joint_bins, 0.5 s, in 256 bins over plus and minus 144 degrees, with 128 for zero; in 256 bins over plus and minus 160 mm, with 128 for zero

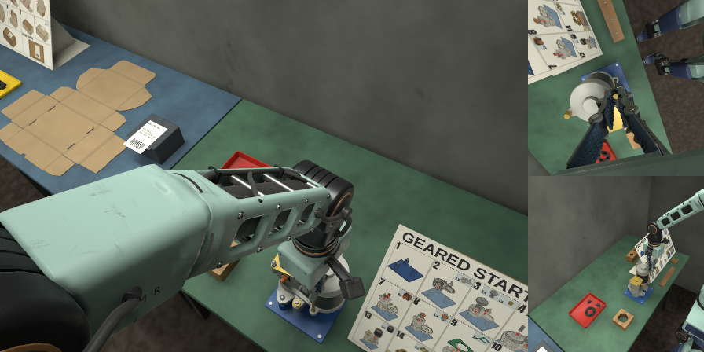R joints 12 8 8 127 -1 46 93, 380 -31 1068, -1 0 -100, -99 12 1, 9. Torso joints 442. Base. Camera 163 -159 1719, 45 42 -79, 58 -81 -10

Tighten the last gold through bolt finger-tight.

128 128 128 128 128 128 128 37 128 128 128 128
